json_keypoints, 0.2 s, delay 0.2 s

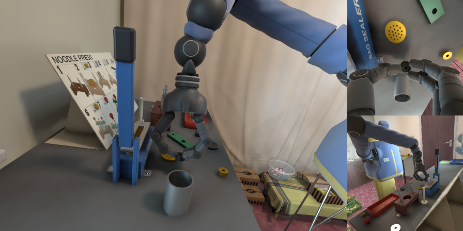R 582 77 57, -9 20 -98, -97 -23 4, 14, tips 0 -20 158, 15 18 161, -15 15 160. Base. Camera 525 463 316, 21 -91 -36, -96 -27 12
{"arm": {"points": [592.7, 52.2, 174.0, 598.9, 80.6, 56.3, 565.6, 72.6, 57.6], "thumb": [0.0, -20.2, 158.5], "index": [15.2, 17.7, 160.7], "middle": [-15.2, 15.3, 160.5]}, "base": [0.0, 0.0, 0.000]}

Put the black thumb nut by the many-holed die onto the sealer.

{"arm": {"points": [653.5, 51.2, 206.6, 651.3, 78.1, 89.3, 632.1, 72.5, 90.1], "thumb": [0.0, -16.2, 157.0], "index": [15.2, 13.2, 158.8], "middle": [-15.2, 12.9, 158.8]}}
